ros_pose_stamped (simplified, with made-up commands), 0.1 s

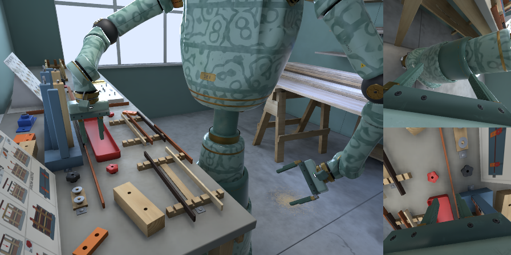R 435 -227 918, -1 0 -100, 94 -35 -1, 40. L -7 276 739, 30 -72 -62, -45 -68 58, 110. Base. Camera 768 444 1258, -72 -58 -39, -64 77 4
right_pose: {position: {x: 0.4349, y: -0.2268, z: 0.9183}, orientation: {x: -0.821, y: -0.571, z: 0.003, w: 0.004}}
right_gripper: {position: 0.0401}
left_pose: {position: {x: -0.0068, y: 0.2764, z: 0.7385}, orientation: {x: 0.887, y: -0.159, z: 0.233, w: 0.367}}
left_gripper: {position: 0.1100}
base: {forward: 0.0000, left: 0.0000, turn_left: 0.000}

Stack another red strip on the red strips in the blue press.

right_pose: {position: {x: 0.4639, y: -0.1919, z: 0.9229}, orientation: {x: -0.821, y: -0.571, z: 0.001, w: 0.003}}
